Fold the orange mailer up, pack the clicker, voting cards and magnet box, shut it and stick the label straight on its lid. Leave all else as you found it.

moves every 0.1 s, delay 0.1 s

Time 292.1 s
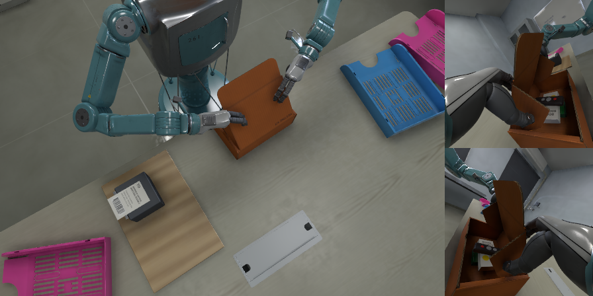C570 R512710349549585521587450498064t516507624i521586626m504586625e401704350 L553710377462585463530549582063t515493625i521414625m504416626e600692481

R488510513501495513500t500486500i500513500m500513500 L493510514511503497500i500501500
R488509513501495516500t500483498i500515499m500516500 L492511517513504496500t502496500i500503500m500501500
R492504508500496517500i500513497m500512500 L493511517512504496500t501496500i500504500
R500495501498499517500i500508497 L496508510508502498500t500501500i500501500m500498500
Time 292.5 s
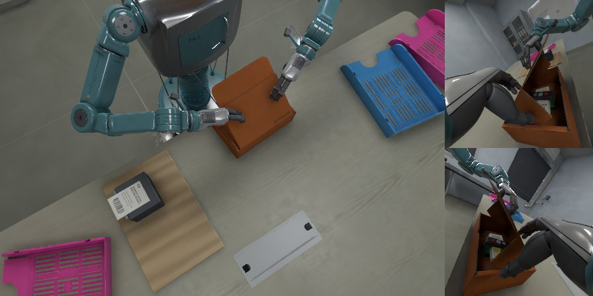C570 R507713353531592525595468504096t515491624i521602625m504602625e403700347 L550713383465591477536535586061t515491625i521413625m504416626e601690481

R509489495496501516500i500502499 L499504504
R519489493496502516500
R526492493496503516500 L500501500
R530494492496504516500 Lm500499500
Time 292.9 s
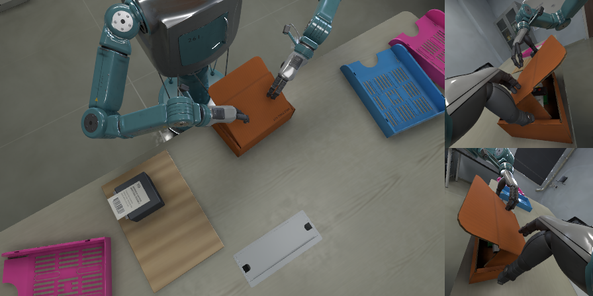C570 R511710351508598520600492503096t515488623i521603625m504606625e421695339 L549715385465592482537531588064t515492625i521412625m504414626e601690481

R532496492495504516500
R534502491495503514500 Li500503501
R536509489494502512500
R539517487494501510500
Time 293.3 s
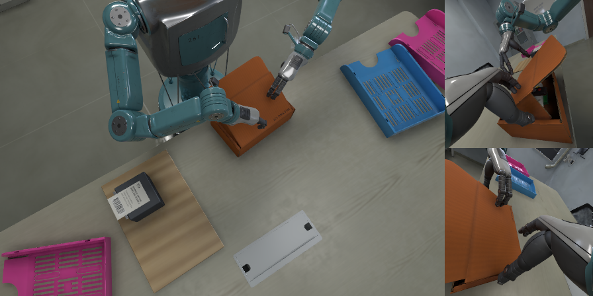C570 R524710348486598513599514498096t515488623i521603625m504606625e444687337 L549715385465592482537531588064t515492625i521412626m504414626e601690481

R537520488494501508500 Li500504500
R523514492495500504500
hold
hold
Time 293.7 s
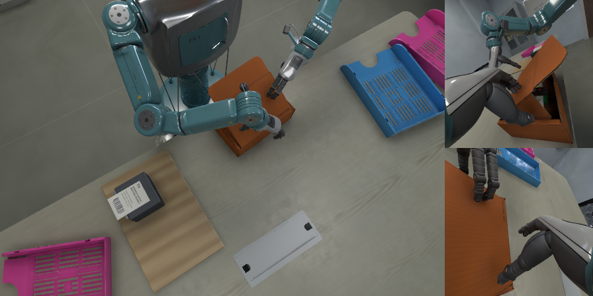C570 R536716343476597506597525496096t515488623i521603625m504606625e456685340 L549715385465592482537531587064t515492625i521413626m504414626e601690480

hold
L500501500
Li501504500
Li501504499
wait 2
Li500504500
